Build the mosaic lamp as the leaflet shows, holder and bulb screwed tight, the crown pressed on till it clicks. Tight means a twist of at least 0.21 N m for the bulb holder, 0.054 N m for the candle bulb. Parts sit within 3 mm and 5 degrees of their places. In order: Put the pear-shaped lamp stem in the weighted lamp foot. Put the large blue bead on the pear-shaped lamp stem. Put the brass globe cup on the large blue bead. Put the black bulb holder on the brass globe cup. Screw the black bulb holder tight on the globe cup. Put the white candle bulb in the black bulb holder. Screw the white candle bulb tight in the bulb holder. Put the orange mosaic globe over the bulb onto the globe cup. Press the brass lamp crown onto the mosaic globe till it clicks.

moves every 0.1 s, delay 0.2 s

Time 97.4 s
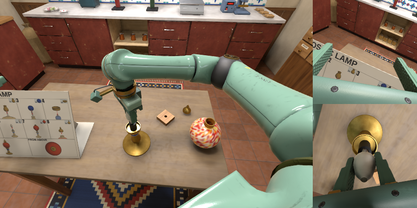C547 R478604329500600500441500581034e551556333 L369564333471525593596500529110e372555211

R500501500500544500500
R500500500500553500500
R500500500500555500500
R500500500500555500500
R500500500500555500500
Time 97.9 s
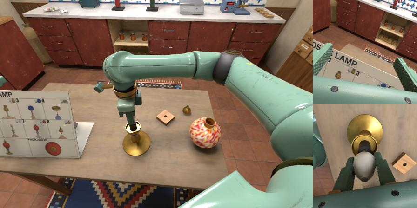C547 R478604329500600500502500600034e551552334 L369564333471525593596500529110e372555211

R500500501500555500500
R500500501500555499500
R500500501500555499500
R500500501500555500500
R500500501500555500500
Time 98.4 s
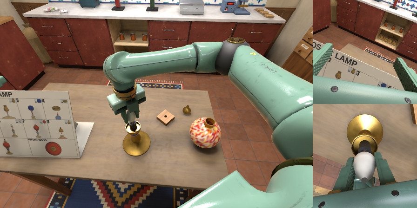C547 R478605329500600499588500548034e551545335 L369564333471525593596500529110e372555211

R500500501500555499500
R501500501500555499500
R501500501500555500500
R501500501500555499500
R501500501500555499500
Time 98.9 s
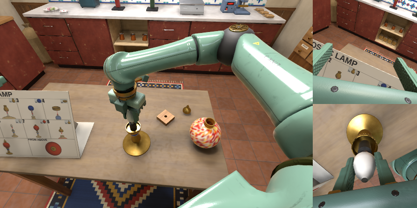C547 R478605329499600499585500448034e550537335 L369564333471525593596500529110e372555211

R501500500500555499500
R502500500500555499500
R502500500500555499500e496482498
R502500500500555500500
R501500499500555500500
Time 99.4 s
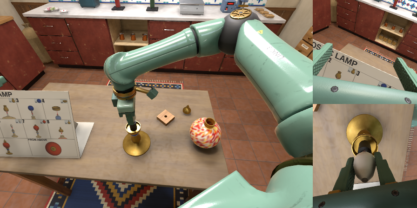C547 R478605329499600500498500400034e548530334 L369564333471525593596500529110e372555211

R501500499499554499500
R501500499499555499500
R501500498500556499500
R501500498500555500500
R501500498500554500500e489482493
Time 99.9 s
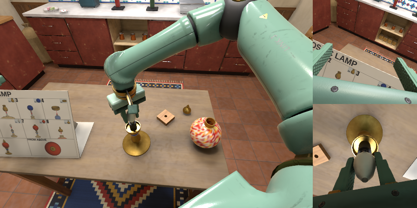C547 R478604329500600500412500452034e545520332 L369563332471525593596500529110e372554211

R501500498499555500500e490486494
R500500498499551500500e496493497
R500500498500531499500
R500500498500511499500
hold
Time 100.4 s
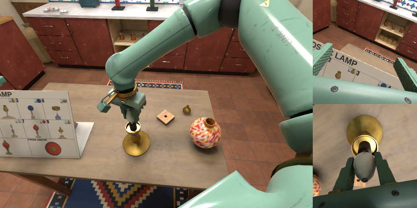C547 R478605330500600500412500548034e541513329 L369564333472525593596500529110e372555211

hold
R500500498500499500512
hold
hold
hold
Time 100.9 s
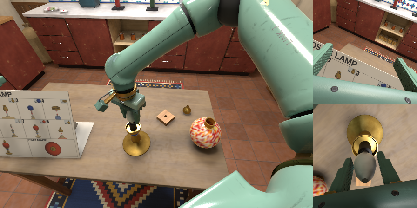C547 R478605329500600501413500550046e541512329 L369564333471525593596500529110e372555211

R500499500499496500500
R500499500500476500500
R501500500500456501500
R501500499500447501500
R500500500500445500500
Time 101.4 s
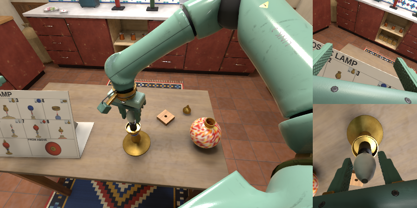C547 R478605329500600500404500527046e542514330 L369564333471525593596500529110e372555211

R500499500500444500500
R500499500500445500500
R500500500500445500500
R500500500501446500500
R501500500501446501500
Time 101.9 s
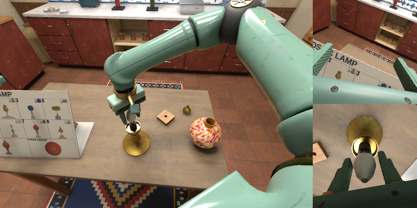C547 R478605329500600500437500423046e547525334 L369564333472525593596500529110e372555211

R501500499500445500500
R501500500500446500500
R500500500500445500500
R500500500500445500500
R500500500500446500500
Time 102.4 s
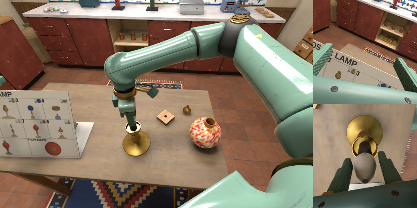C547 R478605329500600500525500403046e549532335 L369564333471525593596500529110e372555211

R501500499500445500500
R501500499500445501500
R500499500500445501500
R500499500501445500500
R500500500501445500500
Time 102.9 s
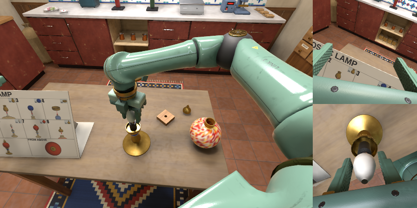C547 R478605329500600499596500473046e551540335 L369564333472525593596500529110e372555211

R500500499500445500500
R501500500500446500500
R501500500500449501500
R500500499500469500500
R500500499500489500500
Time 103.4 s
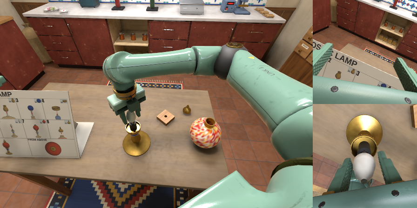C547 R478605329500600500566500575046e551549334 L369564333471525593596500529110e372555211

hold
hold
R500499499
hold
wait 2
R500500499500500500486
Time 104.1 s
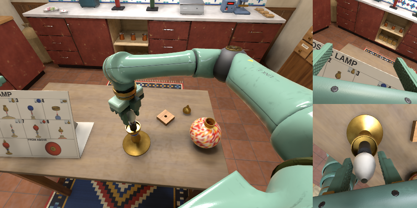C547 R478605329500600500559500581046e551550334 L369564333471525593596500529110e372555211

hold
hold
hold
R500500499500512500500
R500500499500534500500
R500500499500550500500
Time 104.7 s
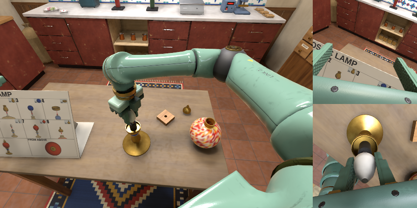C547 R478605329500600500559500581034e551550334 L369564333471525593596500529110e372555211

R500500499500555500500
R500500499500555500500
R500500499500555500500
R500500499500555500500
R500500499500556500500
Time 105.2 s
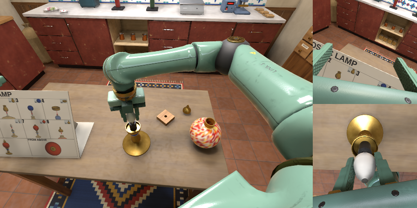C547 R478605329500600500600500508034e551543335 L369564333471525593596500529110e372555211

R500500499499554499500
R500500499499554499500
R500500499500555500497
R500500499500556500500
R500500499500554500500e494481498
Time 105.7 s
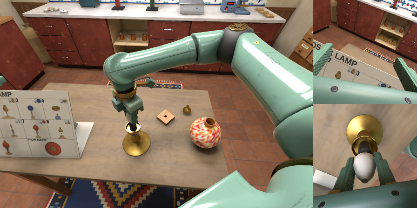C547 R478605329500600500557500418034e550536335 L369564333471525593596500529110e372555211

R500500499500555499500
R500500499499555499500
R500500498499554500500
R500500498500555500500
R500500498500555500500
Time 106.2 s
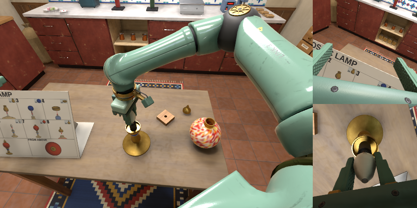C547 R478606329500600500457500410034e547527334 L369564333471525593596500529110e372555211

R500500498500555500500
R500500498500555500500
R500500498499555500500
R500500498499555500500
R500500498500555499500
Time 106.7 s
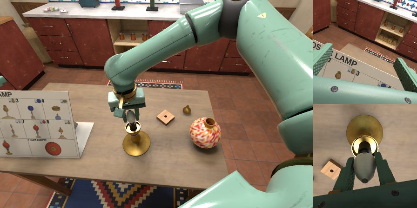C547 R478606329500600501400500491034e544519332 L369564333471525593596500529110e372555211

R500500497500555499500
R500499498500543500500
R500499498500520500500
hold
hold
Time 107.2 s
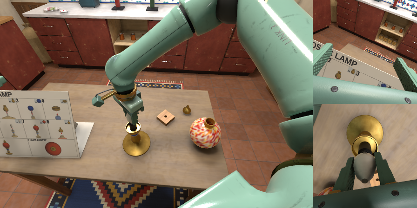C547 R478606329500600501437500578034e539510328 L369564333471525593596500529110e372555211

R500499498500499500512
hold
hold
hold
R500500500500496500500
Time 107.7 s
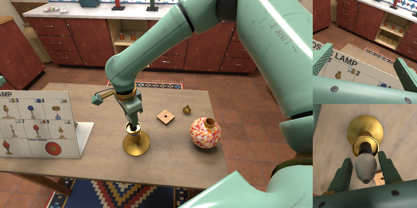C547 R478606329500600501441500581046e539510328 L369564333471525593596500529110e372555211

R500500500500477500500
R500499499500456500500
R500499500500446500500
R501500500500445500500
R501500500500445500500
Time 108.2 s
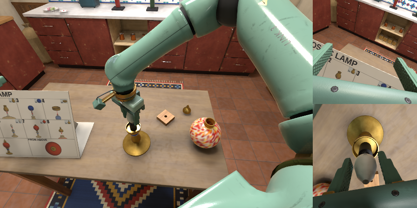C547 R478606329500600500417500555046e541513330 L369564333471525593596500529110e372555211

R500500500500445500500
R500500500500445500500
R500500499500446500500
R500500500500445500500
R501500500500444500500
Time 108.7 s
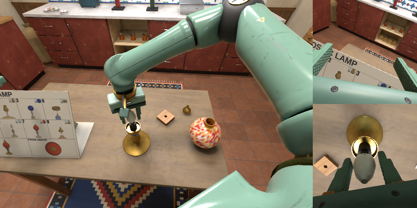C547 R478606329500600500410500456046e545523333 L369564333472525593596500529110e372555211

R501500500500445500500
R500500500500445500500
R500500499500445500500
R500500499500445501500e503511501
R501500500500445501500
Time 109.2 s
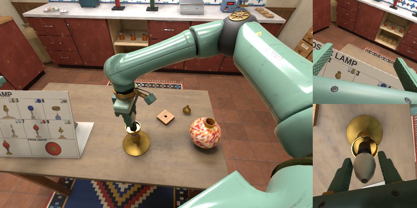C547 R478606329500600500493500400046e548532335 L369564333471525593596500529110e372555211

R501499500500445500500
R500499500500445500500
R500500500501445500500
R500500500501445500500
R500500499500445500500
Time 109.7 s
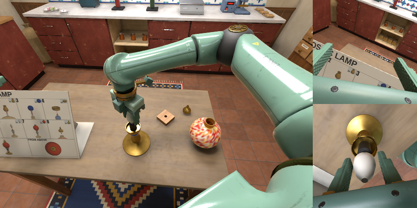C547 R478605329500600499583500444046e550538335 L369564333471525593596500529110e372555211

R501500499500445500500
R501500500500449501500
R500499500500468500500
R500500500500489500500
R500500499
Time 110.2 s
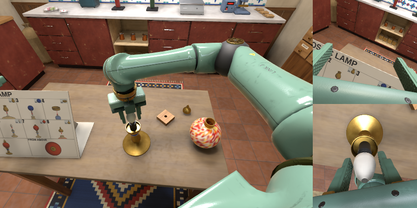C547 R478606329500600500591500542046e551546335 L369564333471525593596500529110e372555211

hold
hold
hold
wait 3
R501500499500500500486
hold
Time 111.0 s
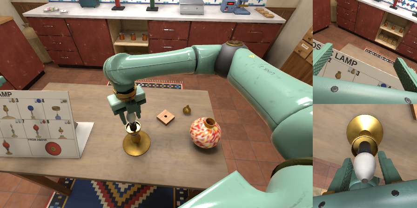C547 R478606329500600500586500550046e551546334 L369564333471525593596500529110e372555211

hold
hold
R501500500500512500500
R501500500500534500500
R501500500500550500500
R501500499500556500500
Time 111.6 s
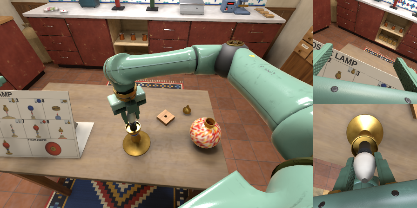C547 R478606329500600500590500544034e551546335 L369564333471525593596500529110e372555211

R501500499500556499497
R501500499500555499500
R501500499500555499500
R501500499500555500500
R501500499499555500500
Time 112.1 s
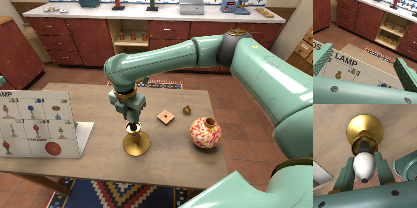C547 R478606329500600500585500448034e550539335 L369564333471525593596500529110e372555211

R501500499499555499500
R502500499500555499500
R501500498500555500500
R501500498499555500500
R501500498499555500500
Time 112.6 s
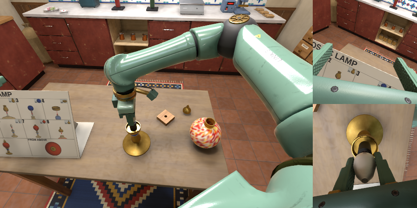C547 R478606329500600500498500400034e549532335 L369564333471525593596500529110e372555211

R501500498499554499500
R501500498499555499500
R501500498500555500500
R501500497500555500500
R501500497500555499500e490480494 Le500500500
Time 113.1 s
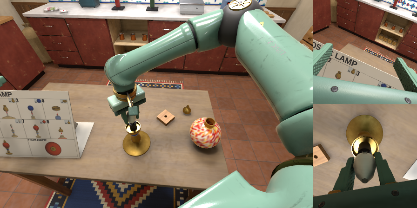C547 R478606329500600500412500452034e546524333 L369564333471525593596500529110e372555211

R501500497499554499500
R501500497499555500500
R500500497500555500500
R500499497500543499500
R500499497500520499500
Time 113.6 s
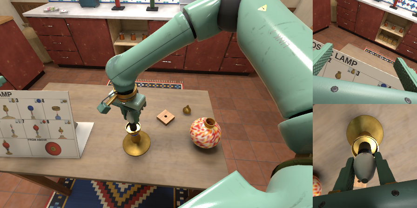C547 R478606329500600500414500551034e542514330 L369564333471525593596500529110e372555211

R500499497500505500500
hold
hold
R500499497499499500512
hold
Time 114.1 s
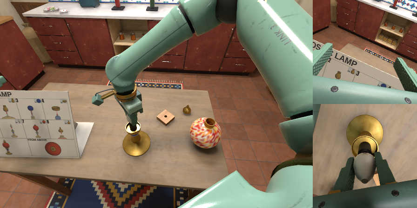C547 R478606329500600501441500581034e539511328 L369564333471525593596500529110e372555211

hold
hold
R500499498500499500500
hold
R500500500500487500500
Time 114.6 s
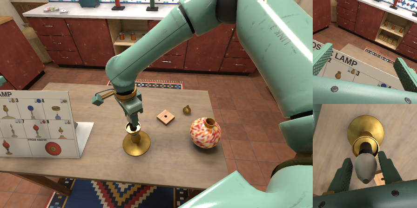C547 R478606329500600500441500581046e539511329 L369564333471525593596500529110e372555211

R500500500500465500500
R501500500500450500500
R501499500500446501500
R500499500500445501500
R500500500500446500500
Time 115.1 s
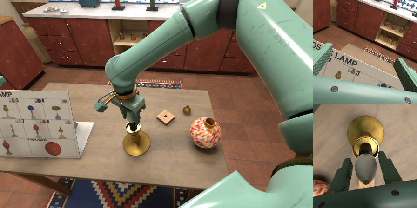C547 R478606329500600500411500546046e542515331 L369564333472525593596500529110e372555211

R500500500500445500500
R500500500500445500500
R501500500501445500500
R501500499500445501500
R500500499500445500500
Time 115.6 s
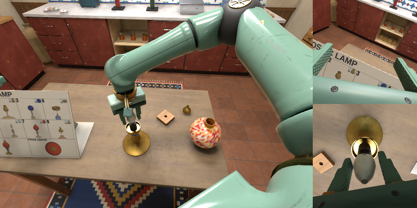C547 R478606329500600500415500447046e546525333 L369564333472525593596500529110e372555211

R500500500500445500500
R500500500500446500500
R501500500500445500500e503511501
R501500500501445500500
R500499500501446501500
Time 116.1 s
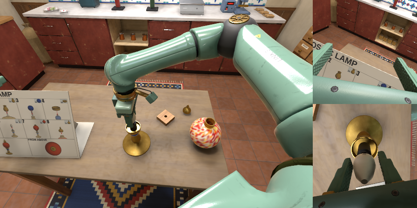C547 R478606329500600500503500400046e549533335 L369564333471525593596500529110e372555211

R500500499500445500500
R500500499500445500500
R500499500500445500500
R501499500500445500500
R501500499500445500500
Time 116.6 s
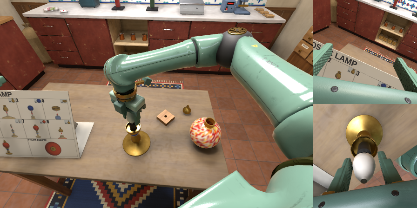C547 R478606329500600500593500463046e550541335 L369564333471525593596500529110e372555211

R500500499500445501500
R500500500500458501500
R500500500500479500500
hold
hold
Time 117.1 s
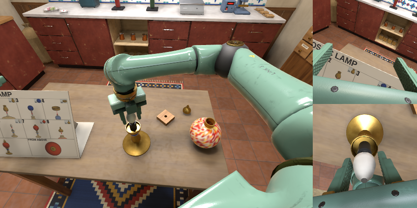C547 R478606329500600500589500546046e551547334 L369564333471525593596500529110e372555211

hold
R501500499500500500486
hold
hold
R500499500
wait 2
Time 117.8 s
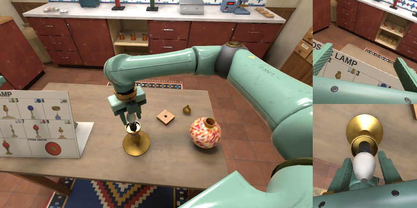C547 R479606329500600499586500551046e551547334 L369564333471525593596500529110e372555211

R501500500500513500500
R500500500500535500500
R500500500500550500497
R501500500500555500500
R501500500500555500500
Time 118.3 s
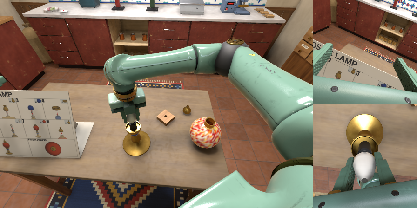C547 R478606329500600499598500519034e551545335 L369564333471525593596500529110e372555211

R501500500500554499500
R501500500500556499500
R501500500500556499500
R502500499500554499500
R502500499500554500500
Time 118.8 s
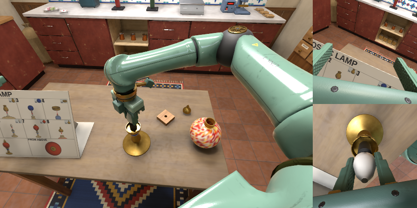C547 R478606329500600500565500424034e550538335 L369564333471525593596500529110e372555211

R502500499500556500500
R502499499499556499500
R502499498499554499500
R502500498500554500500
R502499498500555500500
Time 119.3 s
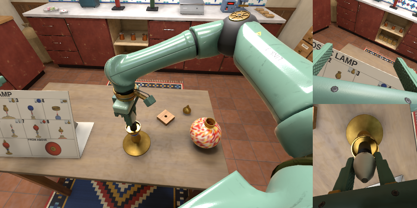C547 R478606329500600500467500406034e548531334 L369564333471525593596500529110e372555211

R502499497499555499500
R501500497499555499500
R501499497500555500500e491481495
R501499498500542500500
R501499498500521500500
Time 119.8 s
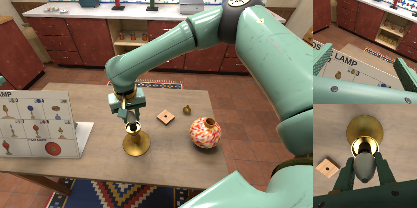C547 R478607329500600500402500481034e545523333 L369564333471525593596500529110e372555211

hold
hold
hold
R500500500500523500500
R500500500499543500500
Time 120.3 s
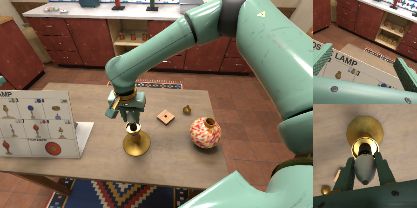C547 R478607329500600501400500509034e544519332 L369564333471525593596500529110e372555211

R501499500500532500500
hold
hold
R501499499
R501499499500500500534
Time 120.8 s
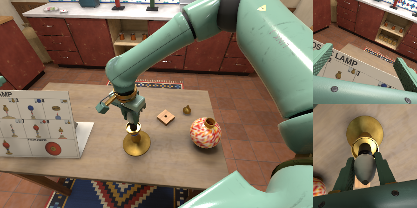C547 R478607329500600501413500549034e542515331 L369564333471525593596500529110e372555211

hold
hold
hold
R500497500
R500482500
R502466500500499500500
